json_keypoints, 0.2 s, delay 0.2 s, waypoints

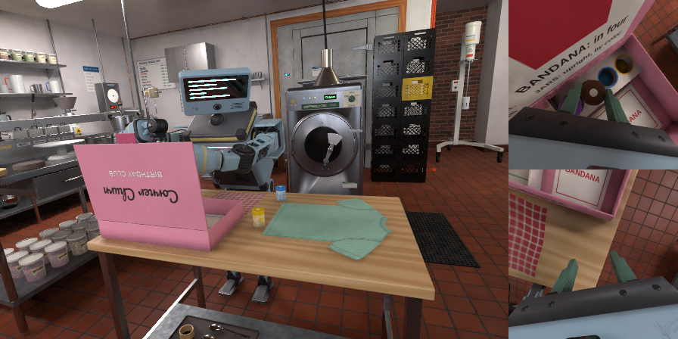R 421 -162 151, 17 11 -98, 53 -84 0, 60. L 730 -25 88, 34 -37 -87, -74 -67 0, 41. Base. Camera 1428 714 436, -90 -38 -24, -37 93 -7
{"right": {"points": [400.0, -175.1, 268.6, 399.6, -128.2, 151.2, 442.2, -195.4, 151.1]}, "left": {"points": [690.0, 19.4, 192.1, 707.6, -45.2, 87.9, 752.9, -3.9, 88.0]}, "base": [0.0, 0.0, 0.000]}

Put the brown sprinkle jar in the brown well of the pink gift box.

{"left": {"points": [689.4, 18.9, 181.4, 712.1, -41.5, 77.2, 748.6, -7.1, 77.3]}}
